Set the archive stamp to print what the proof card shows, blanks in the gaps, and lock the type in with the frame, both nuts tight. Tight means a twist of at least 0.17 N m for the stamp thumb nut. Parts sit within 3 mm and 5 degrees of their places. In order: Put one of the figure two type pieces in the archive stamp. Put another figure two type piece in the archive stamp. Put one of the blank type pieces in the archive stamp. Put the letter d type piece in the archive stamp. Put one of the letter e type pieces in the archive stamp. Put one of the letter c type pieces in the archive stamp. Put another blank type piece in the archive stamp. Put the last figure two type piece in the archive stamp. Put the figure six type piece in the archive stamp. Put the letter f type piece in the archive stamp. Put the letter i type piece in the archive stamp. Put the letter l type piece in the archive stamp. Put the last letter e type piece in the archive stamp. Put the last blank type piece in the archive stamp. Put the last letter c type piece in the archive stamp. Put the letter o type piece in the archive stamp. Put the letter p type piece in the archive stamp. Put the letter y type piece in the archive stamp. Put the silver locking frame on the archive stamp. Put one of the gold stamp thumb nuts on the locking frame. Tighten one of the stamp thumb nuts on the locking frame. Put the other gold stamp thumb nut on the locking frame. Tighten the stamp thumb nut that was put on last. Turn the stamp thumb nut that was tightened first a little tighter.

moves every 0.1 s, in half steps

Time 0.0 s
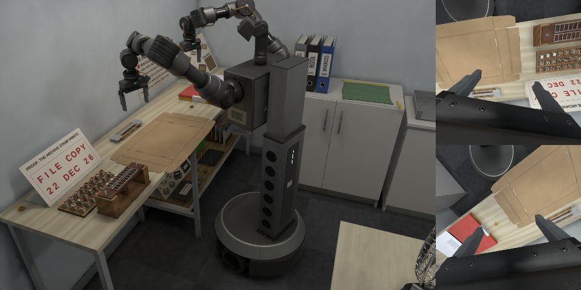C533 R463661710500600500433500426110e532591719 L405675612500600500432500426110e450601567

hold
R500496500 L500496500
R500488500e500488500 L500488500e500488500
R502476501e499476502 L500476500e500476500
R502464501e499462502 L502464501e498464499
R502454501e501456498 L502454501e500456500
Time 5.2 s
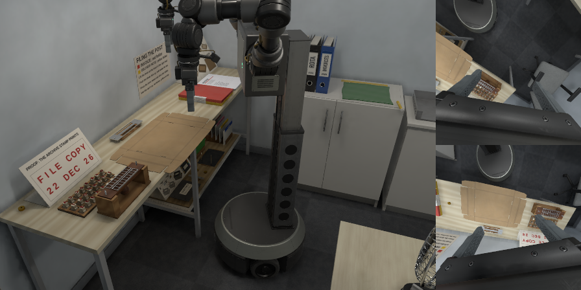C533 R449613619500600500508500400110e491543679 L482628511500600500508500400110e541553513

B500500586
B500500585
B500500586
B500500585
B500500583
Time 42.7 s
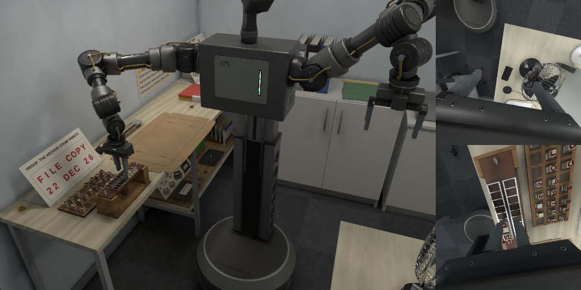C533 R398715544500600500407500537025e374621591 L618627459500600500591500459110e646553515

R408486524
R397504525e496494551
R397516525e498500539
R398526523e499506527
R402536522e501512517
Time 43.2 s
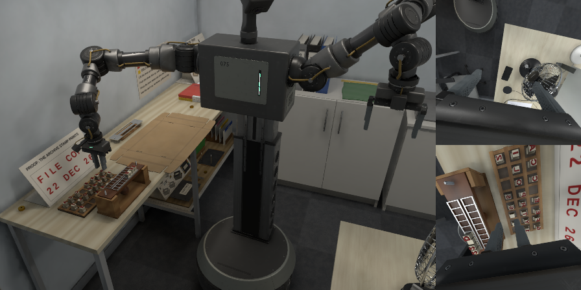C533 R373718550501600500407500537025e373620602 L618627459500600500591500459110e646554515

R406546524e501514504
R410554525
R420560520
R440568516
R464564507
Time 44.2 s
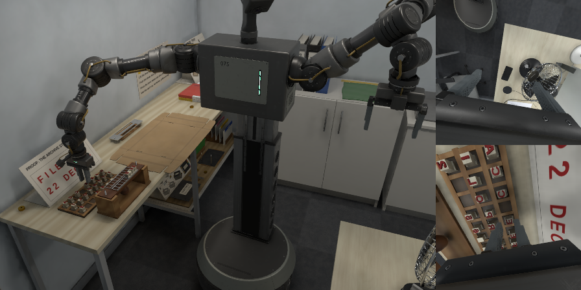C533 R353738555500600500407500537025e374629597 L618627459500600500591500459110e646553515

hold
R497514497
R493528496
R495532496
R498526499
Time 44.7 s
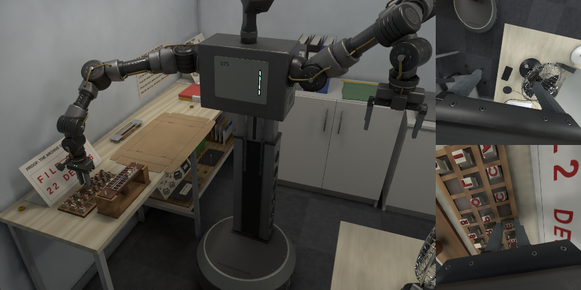C533 R352743554500600501407500537025e374632595 L618627459500600500591500459110e646553515

R500516500
R499510502
hold
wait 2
R501500498500500500483
hold
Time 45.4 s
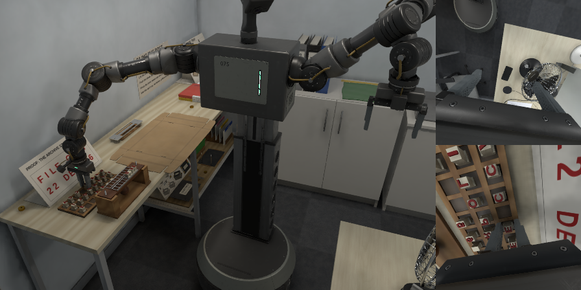C533 R352745554500600500407500537025e375634594 L618627459500600500591500459110e646553515

hold
hold
hold
hold
R499486502
R499466502
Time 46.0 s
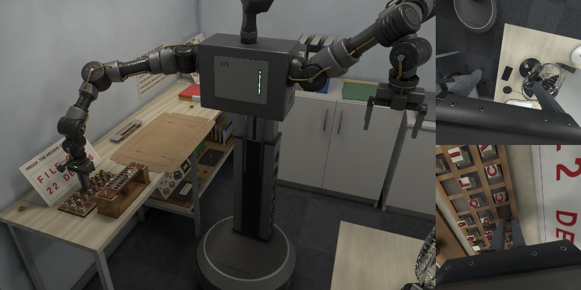C533 R352743554500600500407500537015e375633594 L618627459500600500591500459110e646553515

R505438497
R516416495
R537406489
R561414482e496452524
R580424474e498464512
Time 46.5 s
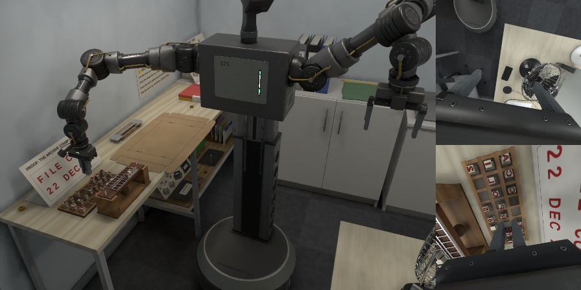C533 R360723552499600500407500537015e373623602 L618627459500600500591500459110e646553515

R590432469e500470500
R595442468
R601454468
R606468466
R609482464
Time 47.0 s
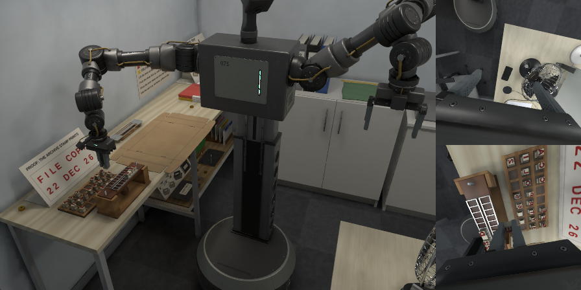C533 R385711543499600500407499537015e373618598 L618627459500600500591500459110e646553515

R604502467
R592524471e509508435
R568538480
R534542492
R510534501
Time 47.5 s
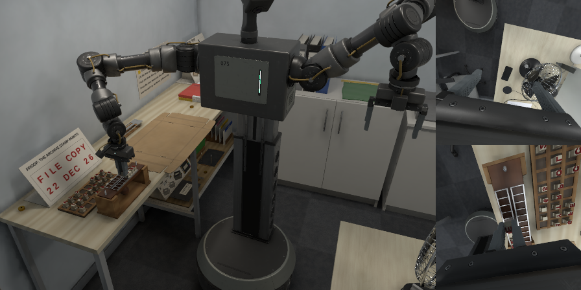C533 R402718538500600501407499537015e375621585 L618627459500600500591500459110e646553515

R499518504
hold
R500500500
hold
hold
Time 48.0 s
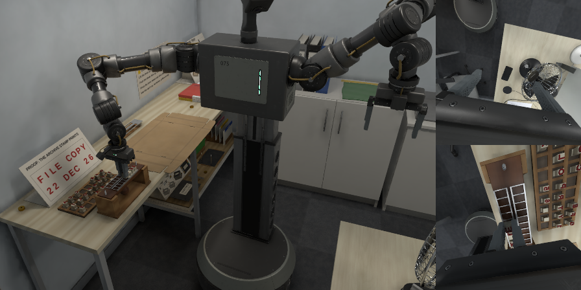C533 R401719539500600500407500537015e375622585 L618627459500600500591500459110e646553515

hold
R499504502
R501510503
R502512501
R500512500
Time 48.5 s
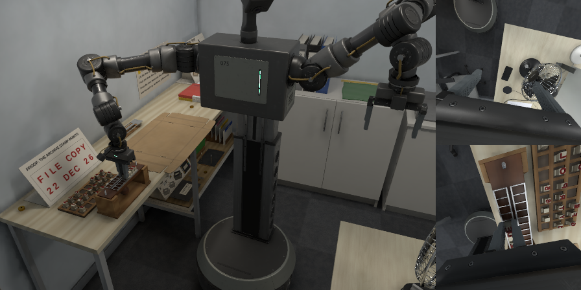C533 R401721539500600500407500537015e375623585 L618627459500600500591500459110e646553515

R500510500
R500510500
R500508500
hold
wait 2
R500500500500502500515
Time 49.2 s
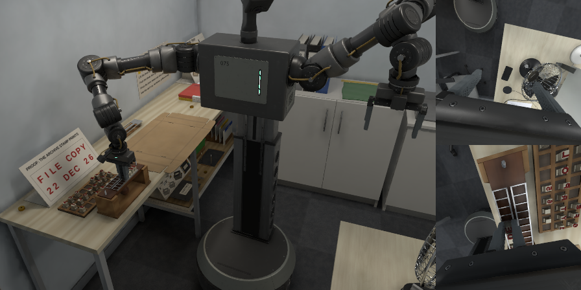C533 R401723539500600500407500537015e375624584 L618627459500600500591500459110e646553515

R500500500500500500507
hold
hold
R500490500
R500470500
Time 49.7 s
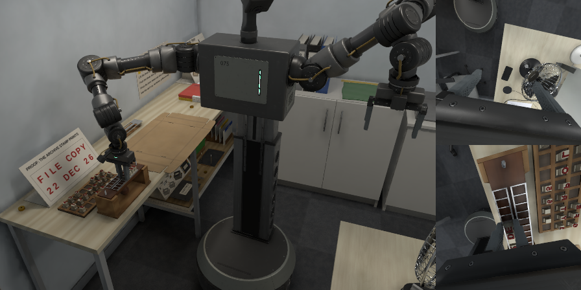C533 R401722539500600501407500537022e375624584 L618627459500600500591500459110e646553515

R482456498500502500503
R449456494
R415470489500500500500
R395488486
R387504486e499494508
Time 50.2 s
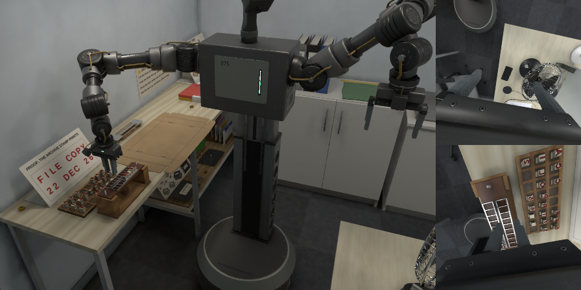C533 R387714537500600500407500537025e374619590 L618627459500600500591500459110e646553515

R387514486e500498494
R387524486e502506480
R391534485
R395544486
R397552487
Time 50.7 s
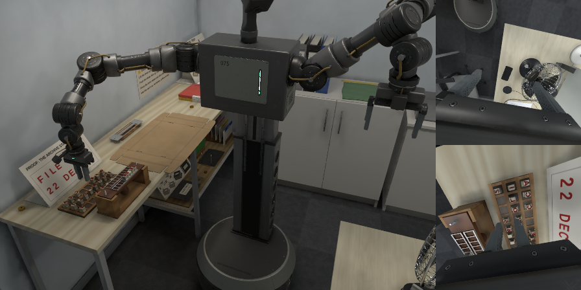C533 R360721533501600501407501537025e375622584 L618627459500600500591500459110e646553515

R407560488
R425568490
R452568492
R476556496
R494538498
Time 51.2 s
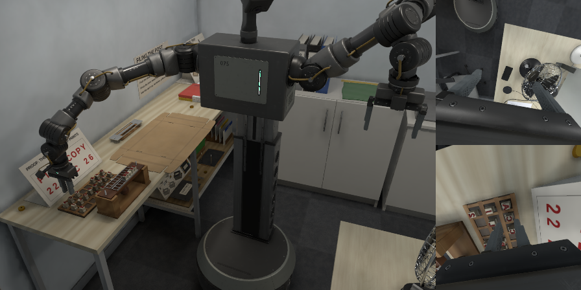C533 R344736531501600501407500537025e381634570 L618627459500600500591500459110e646553515

hold
hold
R500500500
hold
R500504500
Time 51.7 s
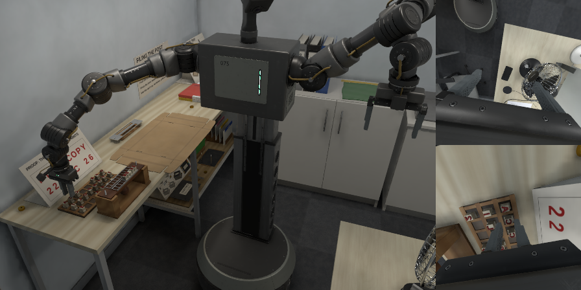C533 R343738531500600500407500537025e382636569 L618627459500600500591500459110e646553515

R501516498
R499528496
R499530496
R499526497
R500518500
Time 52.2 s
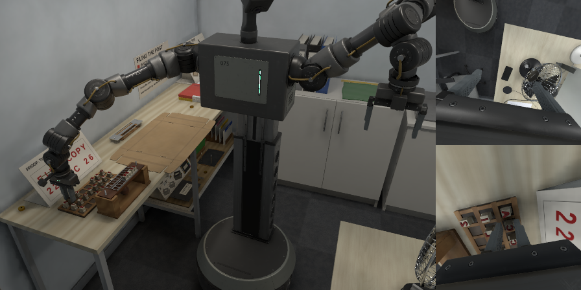C533 R343744531500600501407500537025e384641566 L618627459500600500591500459110e646553515

R499510502
hold
hold
R501500498
R501500498500500500483
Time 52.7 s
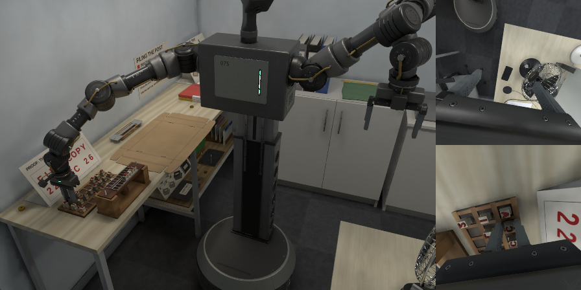C533 R343745531500600500407500537025e385642565 L618627459500600500591500459110e646553515

hold
hold
hold
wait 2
R500486500
R500462500
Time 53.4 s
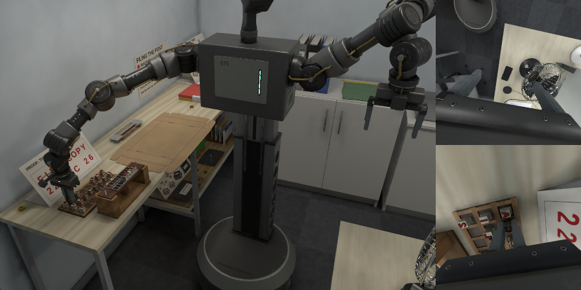C533 R343744531500600501407500537015e385642565 L618627459500600500591500459110e646553515

R506434500
R520410504
R545404504
R573412507
R595426506
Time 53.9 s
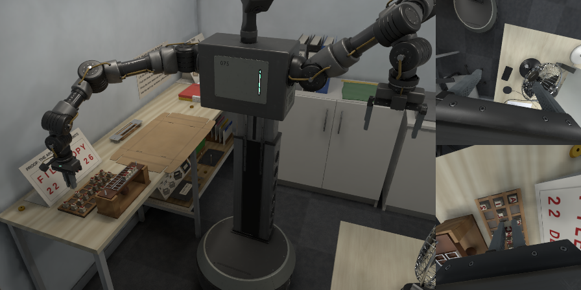C533 R351725531499600500407499537015e377625579 L618627459500600500591500459110e646553515

R601434508e487454553
R607444508501500498500e488462536
R611456507
R618470507
R620484508
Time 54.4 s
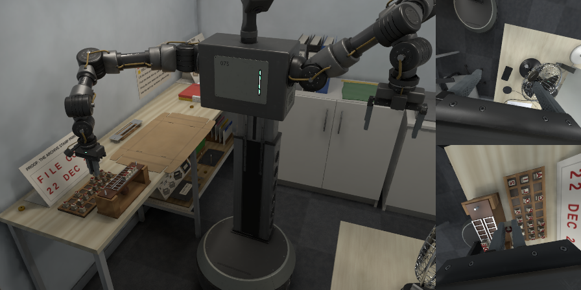C533 R378712533499600500407499537015e374617588 L618627459500600500591500459110e646553515

R614504511
R606522510
R579538509
R540544505
R511538504
